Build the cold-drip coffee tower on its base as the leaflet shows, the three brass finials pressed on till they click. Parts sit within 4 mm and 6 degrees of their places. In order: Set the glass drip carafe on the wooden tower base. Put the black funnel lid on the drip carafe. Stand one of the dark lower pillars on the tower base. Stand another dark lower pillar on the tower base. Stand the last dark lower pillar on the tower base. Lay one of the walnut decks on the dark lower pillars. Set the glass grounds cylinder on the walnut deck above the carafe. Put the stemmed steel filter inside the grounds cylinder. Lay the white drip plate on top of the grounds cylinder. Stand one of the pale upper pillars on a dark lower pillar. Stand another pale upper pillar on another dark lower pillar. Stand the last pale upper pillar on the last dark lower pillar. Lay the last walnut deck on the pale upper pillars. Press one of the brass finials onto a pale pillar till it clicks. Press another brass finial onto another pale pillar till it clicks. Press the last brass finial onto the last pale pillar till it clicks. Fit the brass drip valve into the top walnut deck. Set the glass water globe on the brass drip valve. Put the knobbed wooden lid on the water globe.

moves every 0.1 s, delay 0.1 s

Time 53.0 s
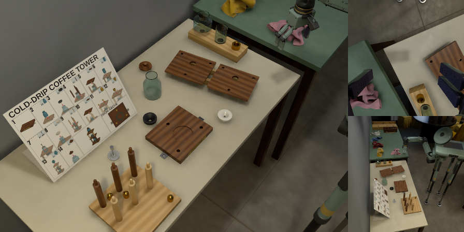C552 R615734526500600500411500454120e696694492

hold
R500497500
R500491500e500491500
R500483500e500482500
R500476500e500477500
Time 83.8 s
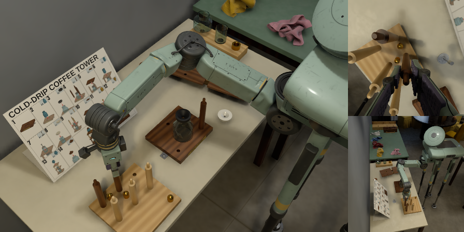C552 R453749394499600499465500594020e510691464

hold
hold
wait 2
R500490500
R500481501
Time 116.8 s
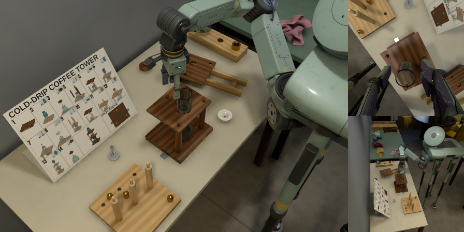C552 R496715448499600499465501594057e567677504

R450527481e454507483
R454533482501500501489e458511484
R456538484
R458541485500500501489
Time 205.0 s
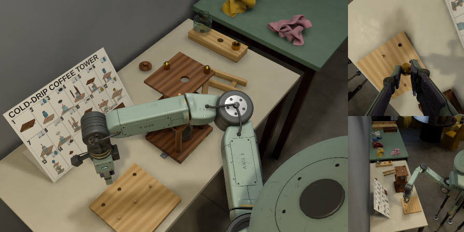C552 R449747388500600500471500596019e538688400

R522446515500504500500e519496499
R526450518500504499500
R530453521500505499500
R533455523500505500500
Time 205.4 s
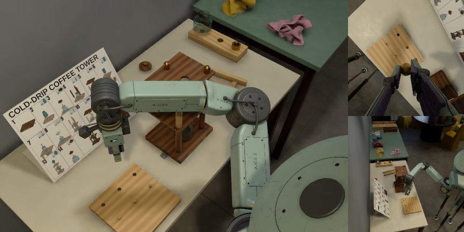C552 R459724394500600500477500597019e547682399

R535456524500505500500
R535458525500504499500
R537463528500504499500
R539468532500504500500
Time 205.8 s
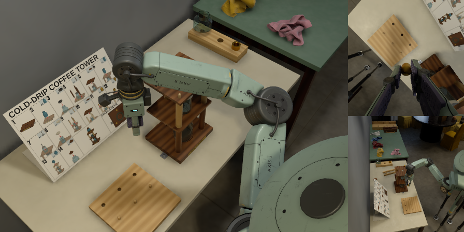C552 R474705405499600500484500599019e558676394

R541478537500504500500e524493490
R542487541500504499500e522495491
R539495540501503499500
R536499538501502500500
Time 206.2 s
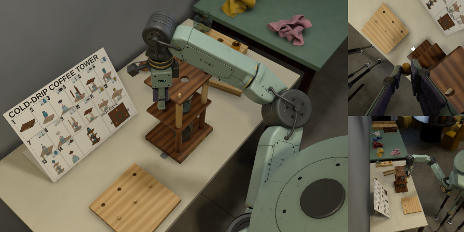C552 R492696421499600499490501599019e568673390

R529502531500502500500
R521503522
R510502511
hold
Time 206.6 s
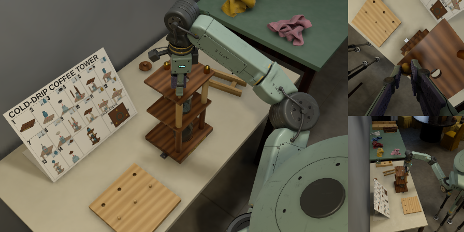C552 R504697432499600499492501600019e573676390

hold
hold
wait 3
R499500500
hold
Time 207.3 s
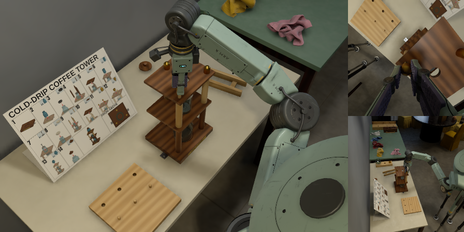C552 R504697432499600499492500600019e573676390

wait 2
R500501500
R501503500
R501504500
R500504500
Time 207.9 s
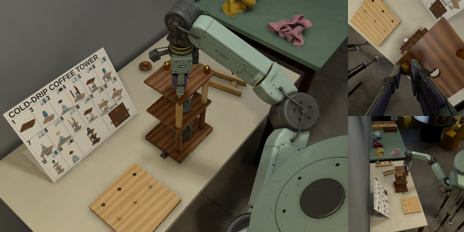C552 R504698433499600499492500600019e573676390

R500504500
R500505500
R500505500
R500504500
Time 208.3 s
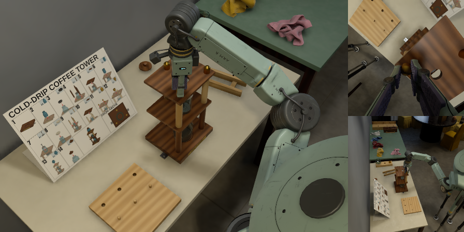C552 R504700433499600499492500600019e574677390

R500504500
R500504500
R500504500
R500504500
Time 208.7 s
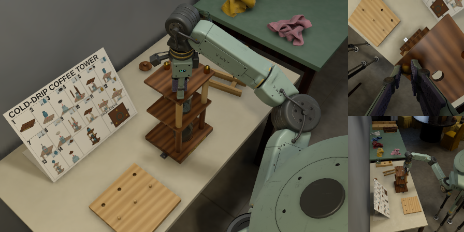C552 R504702433499600499492500600019e575678390

R500505500
R500507501
R500508501
R500510501
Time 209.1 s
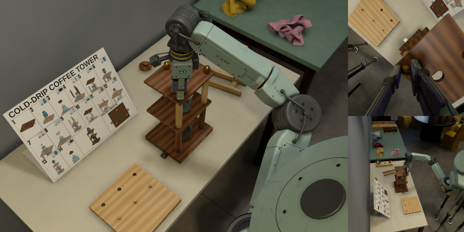C552 R504702432499600500492500600019e575678390

R500511501
hold
hold
hold
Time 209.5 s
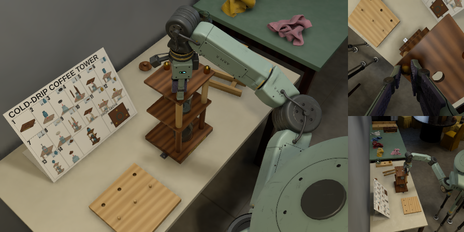C552 R504702432499600500492500600019e575679390

R500505501
R500502500500500499514
R500501500
hold
hold
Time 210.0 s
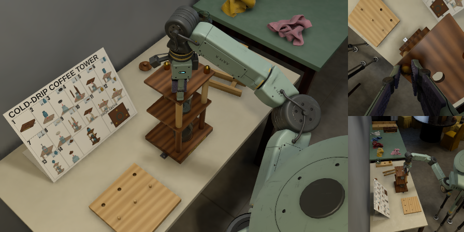C552 R504703433499600500492500600024e575678390

hold
hold
R500499500
R500492500
R500485500500500501500
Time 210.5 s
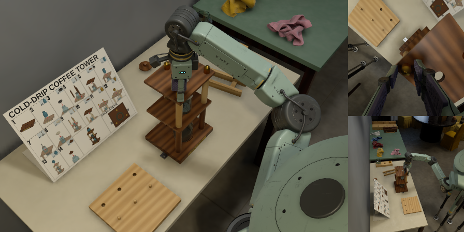C552 R504703433499600500492500600033e575678390

R500477500499500503500
R501473500499500505500
R503476501500500507500
R504482502500500507500
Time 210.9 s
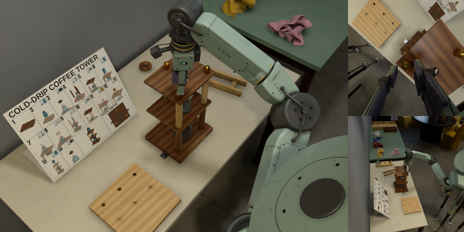C552 R504694433495600499492500600033e573675389

R503491502
hold
R499500500500500500500
hold
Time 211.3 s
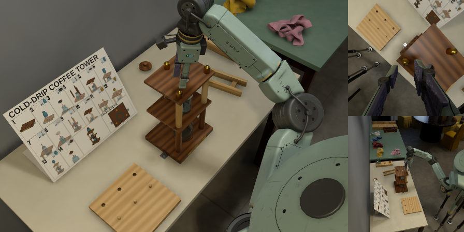C552 R505689433489599499492500600033e575675388

hold
B502497500
B506493500
R501501501 B511488500
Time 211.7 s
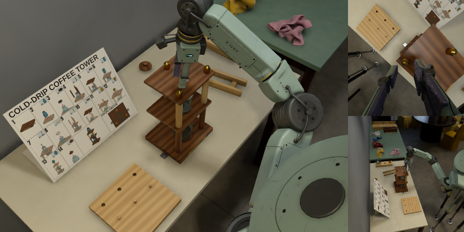C552 R505688434489599499492500600033e575675389

B516482500
B520477500
B523474500
B527470499
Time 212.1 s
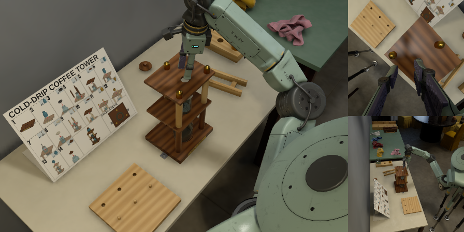C552 R510689444489599499492500600033e579675398

B531466499
B533463500
B535460500
B536458500
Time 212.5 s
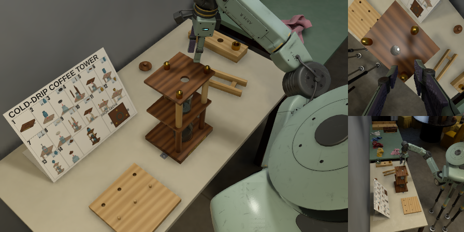C552 R518689463489599499492500600033e586675415

B537458500
B538458500
B538458499
B538458499
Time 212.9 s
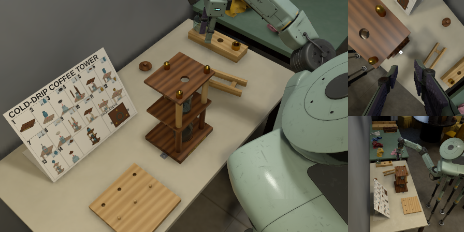C552 R527689485489599499492500600033e596675438

B536460500
B534461500
B532463500
B530466499
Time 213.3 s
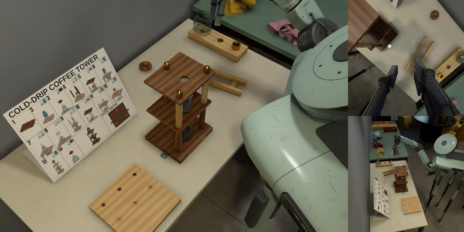C552 R537689507489599499492500600033e605675459

B527470500
B523474500
B520478500
B515483499
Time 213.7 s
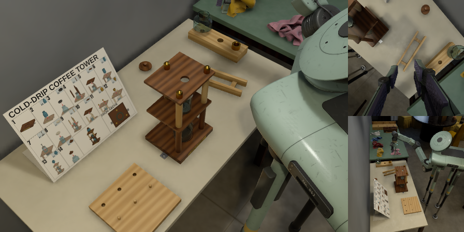C552 R544689523489599499492500600033e612675476

B511488500
B506493500
hold
hold
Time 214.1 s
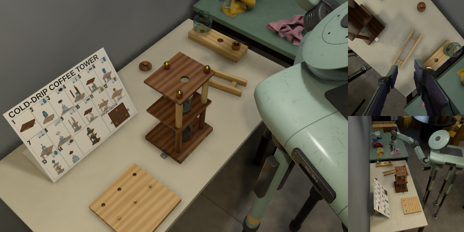C552 R546689529489599499492500600033e616675483

hold
hold
hold
R502510505500498500500
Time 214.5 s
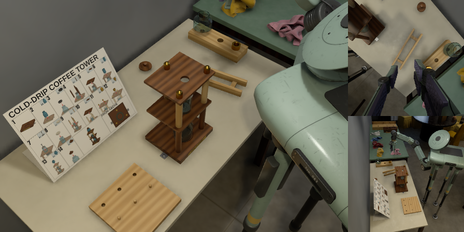C552 R546689528489599499492500600033e616675483

R505522510500494500504
R509534517500490501500
R512542520500487502509
R514547522499484502500e514521503
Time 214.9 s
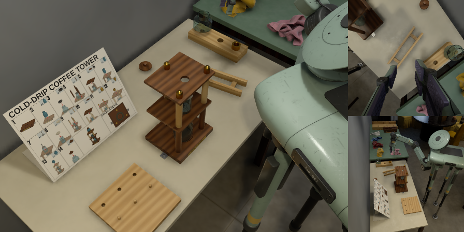C552 R549700534488599498481500598039e618680485

R516550524499481502508e513518501
R520550525500479502500e512515500
R522549526500479502509e508519503
R522544529500478501500e501523507
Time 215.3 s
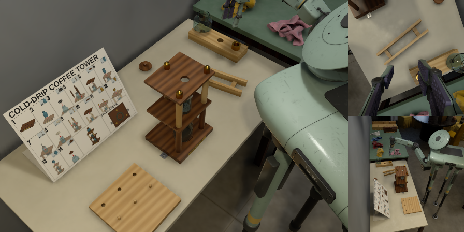C552 R557721544487599493454500589050e624689486

R522543532499478501508e494516508
R520541535500478501500e486512511
R518540538501479501504
R514542536501480500500
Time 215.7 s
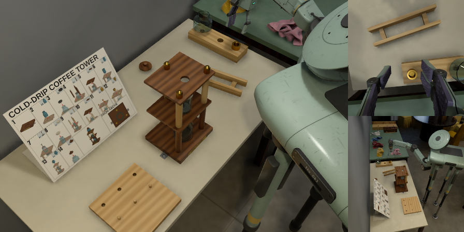C552 R566740558488598487428500569061e621697490

R512546532501481499500
R507544522501485499500
R504541514501488500500
R501531507501492500500
